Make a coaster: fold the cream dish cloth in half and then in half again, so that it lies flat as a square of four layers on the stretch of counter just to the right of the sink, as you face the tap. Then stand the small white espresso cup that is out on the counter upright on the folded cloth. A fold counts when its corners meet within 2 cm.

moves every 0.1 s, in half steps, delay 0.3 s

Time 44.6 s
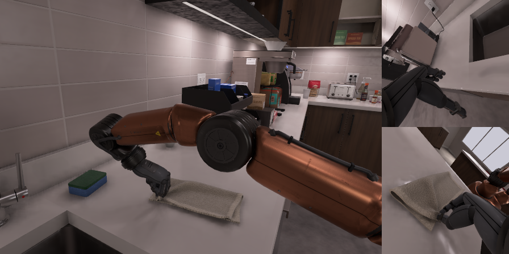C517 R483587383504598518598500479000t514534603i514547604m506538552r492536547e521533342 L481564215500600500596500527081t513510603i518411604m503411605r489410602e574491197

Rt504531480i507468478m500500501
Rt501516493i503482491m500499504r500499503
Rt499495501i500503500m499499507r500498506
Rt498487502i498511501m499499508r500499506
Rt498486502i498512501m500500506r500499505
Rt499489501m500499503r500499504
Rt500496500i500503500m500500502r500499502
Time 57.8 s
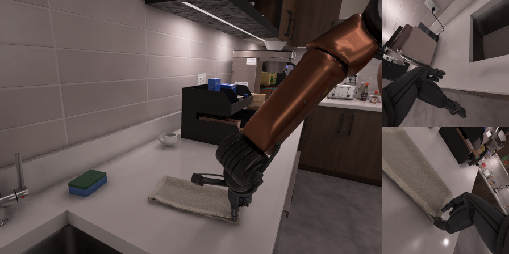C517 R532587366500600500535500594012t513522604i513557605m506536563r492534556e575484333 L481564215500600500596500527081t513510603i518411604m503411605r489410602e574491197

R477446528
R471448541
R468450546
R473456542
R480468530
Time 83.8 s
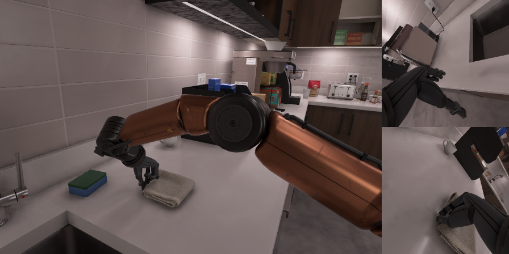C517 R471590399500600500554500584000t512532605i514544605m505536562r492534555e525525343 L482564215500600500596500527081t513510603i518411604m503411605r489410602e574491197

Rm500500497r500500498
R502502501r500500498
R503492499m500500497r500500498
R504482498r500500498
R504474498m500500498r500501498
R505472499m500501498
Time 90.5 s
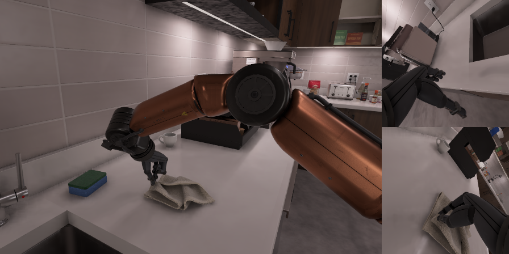C517 R478584395500600500554500584000t511534604i514543605m505538553r491536547e531514342 L481564215500600500596500527081t513510603i518411604m503411605r489410602e574491197

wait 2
Rt507539474
Rt505529483i506472481m500500502r501499502
Rt502507496i501494496m500499506r501498505
Rt501490500i498512500m500500507
Rt502487501i498515500m500500505r500498506
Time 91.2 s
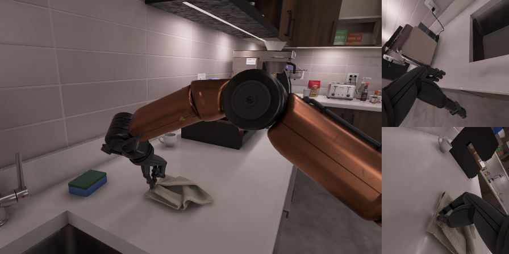C517 R477587395500600500554500584000t511534604i514543605m505538553r491536547e530516343 L481564215500600500596500527081t513510603i518411604m503411605r489410602e574491197

Rt502486501i498516500r500499505
Rt501492500i499508500m500500502
Rt500498500i500502500
hold
R497496494500498500500t500504500m500500501
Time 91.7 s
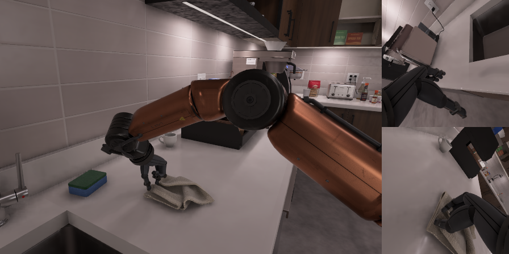C517 R477587395500600500554500584014t513521604i512558605m506537560r492533555e530516343 L481564215500600500596500527081t513510603i518411604m503411605r489410602e574491197

R495488488500496500500t501513497i501491498m500500499r500500499
R498474492500494500500t502520494i503483495m500500497r500500497
R501460498500494500500t500497501i500501501m500500501r499500500
R509450501500492500500m500500502r500500501
R521444500500488500500m500500502
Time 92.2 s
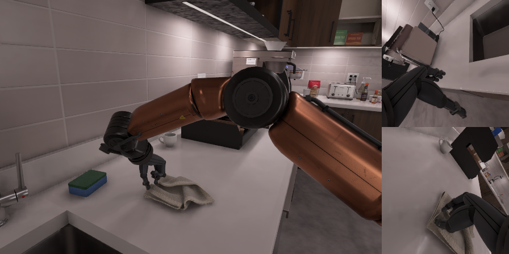C517 R476586394500600500553500585010t513524604i513557605m506537561r492534555e531515342 L481564215500600500596500527081t513510603i518411604m503411605r489410602e574491197

R538444499500488500500
R549446499500488500500
R552450498500488500500
R549454499500488500500
R538464499498490499500
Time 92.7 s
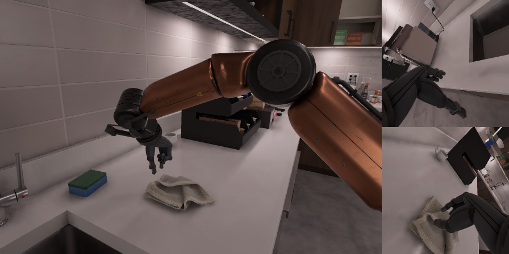C517 R482571394500600500544500590013t513522605i513557605m506537562r492534555e538505341 L481564215500600500596500527081t513510603i518411604m503411605r489410602e574491197

R526476499
R512488500500498500500
R504496500
hold
hold
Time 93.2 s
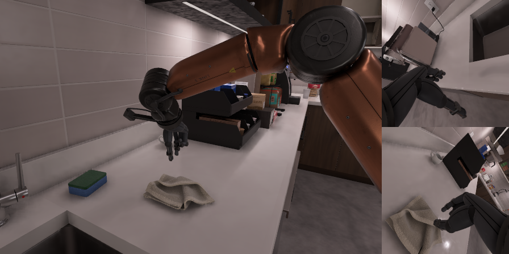C517 R493562393500600500536500593013t513521605i513557606m506537562r492534555e552495339 L481564215500600500596500527081t513510603i518411604m503411605r489410602e574491197

R499508497508494498500t500495500i500505500
R501516494516488496500t500494500i500506500
R503520490522486494500
R503520490525484493500
R501522491526482494500
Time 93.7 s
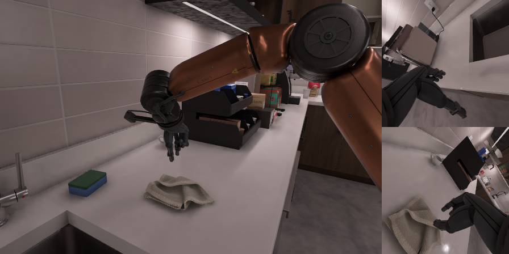C517 R493563393501600504533496594017t513519605i513560606m506537562r492534555e552494339 L481564215500600500596500527081t513510603i518411604m503411605r489410602e574491197

R502522492526482494500
R503524490525482493500
R503522490524484495500
R502518492518488497500
R501514494514490496500
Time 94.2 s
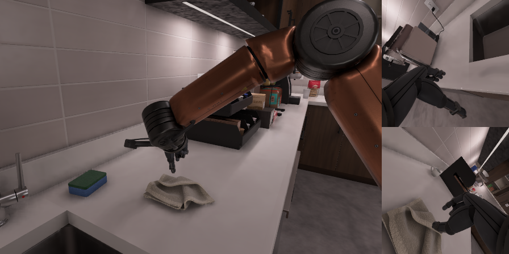C517 R493568392504597526519474595022t513516605i513563606m506537562r492534555e553493337 L481564215500600500596500527081t513510603i518411604m503411605r489410602e574491197

hold
hold
R502498501500500500500
hold
R502502501
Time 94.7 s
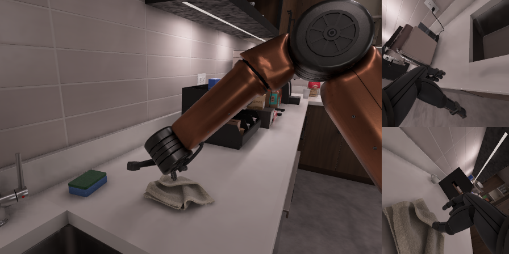C517 R494572390504591540507459591022t513516605i513563606m506537562r492534555e551493336 L481564215500600500596500527081t513510603i518411604m503411605r489410602e574491197

R503516506
R507532511
R508540514
R508540514
R507534508
R503526502
R502514501
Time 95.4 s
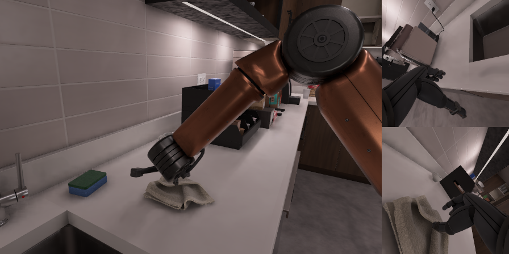C517 R495578393504591540507459591022t513516605i513563606m506537562r492534555e548495337 L481564215500600500596500527081t513510603i518411604m503411605r489410602e574491197

hold
hold
hold
hold
Rt500507500i500495500
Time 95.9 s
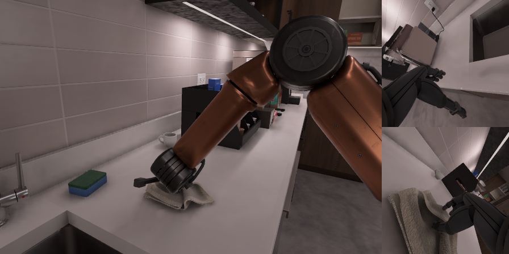C517 R496584394504591540507459591022t513516605i513563606m506537562r492534555e545498338 L481564215500600500596500527081t513510603i518411604m503411605r489410602e574491197

hold
Ri500494500
Rt500505500i500494500
Rt500505500i500494500
Ri500494500
Rt499505500i500494500
Rt500505500i501494500
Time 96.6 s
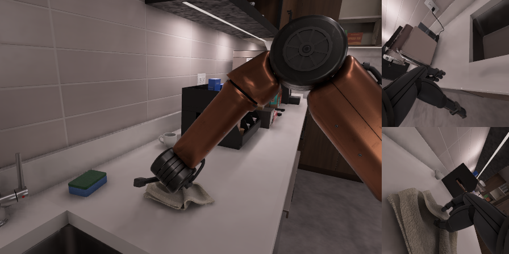C517 R496584394504591540507459591012t513523605i513557606m506537562r492534555e545498338 L481564215500600500596500527081t513510603i518411604m503411605r489410602e574491197

Rt500506500i501494500
Rt500506500i501494500
Rt500506499i501494499
Rt500506499i501493498
Rt500507499i501493498
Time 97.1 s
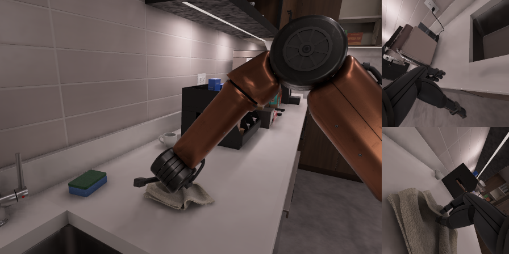C517 R496584394504591540507459591000t513530605i514548606m506537562r492534555e545498338 L481564215500600500596500527081t513510603i518411604m503411605r489410602e574491197

Rt500510497i501490497
Rt503526488i505474487m500500498r500500498
Rt506539475i509460473m500500497
R499500502t507543470i511458467r500500497
Rm500500497
Ri510459468r500500498
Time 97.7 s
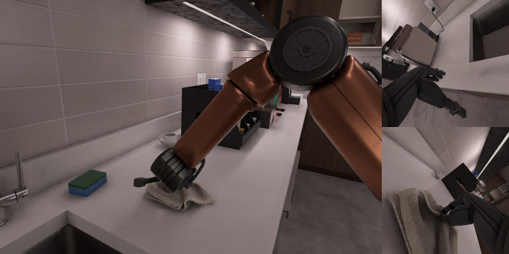C517 R496584394504591540507459591000t513533605i514545606m506537562r492534555e545498338 L481564215500600500596500527081t513510603i518411604m503411605r489410602e574491197

R502498501m500500497r500500498
R501498503r500500498
R501500503m500500497r500500498
Rr500500498
R502500501m500500498r500501498
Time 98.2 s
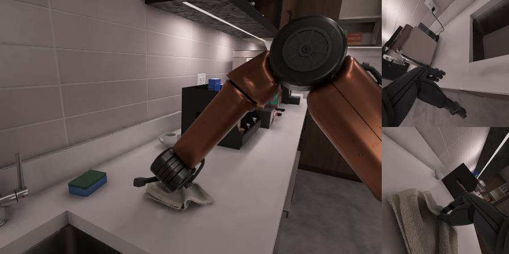C517 R496584394504591540507459591000t513534605i514544606m506537557r492534551e545498338 L481564215500600500596500527081t513510603i518411604m503411605r489410602e574491197

Rm500501498
R501498503r500501499
Rr500501499
R501500503
hold
Rr500501499
hold
